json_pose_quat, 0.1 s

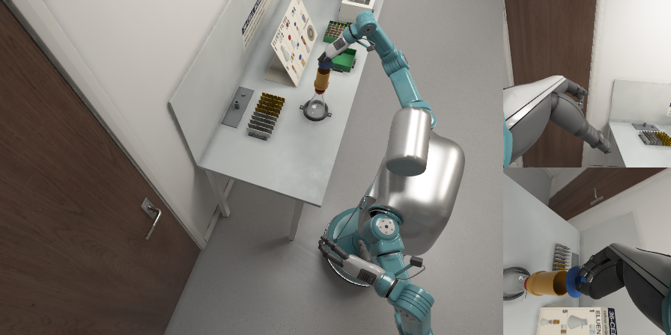R 539 -349 1169, 33 -20 -92, 52 85 0, 10, tips 16 33 124, 24 57 125, 6 57 125. L 205 404 1328, 57 -60 -56, -82 -45 -34, 96, tips 15 12 123, 21 -106 124, 4 -106 125. Base. Camera 279 706 2262, 25 -38 -89, -88 -47 -5
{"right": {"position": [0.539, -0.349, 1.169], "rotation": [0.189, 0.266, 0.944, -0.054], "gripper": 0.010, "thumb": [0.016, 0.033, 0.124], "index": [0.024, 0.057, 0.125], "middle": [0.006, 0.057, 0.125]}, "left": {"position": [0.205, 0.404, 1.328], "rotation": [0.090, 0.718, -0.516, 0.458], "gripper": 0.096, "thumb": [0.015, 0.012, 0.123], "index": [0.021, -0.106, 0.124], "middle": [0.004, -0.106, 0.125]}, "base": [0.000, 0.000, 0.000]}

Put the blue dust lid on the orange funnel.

{"right": {"position": [0.539, -0.349, 1.164], "rotation": [0.188, 0.266, 0.944, -0.052], "gripper": 0.000, "thumb": [0.017, 0.042, 0.121], "index": [0.023, 0.052, 0.123], "middle": [0.006, 0.052, 0.123]}}
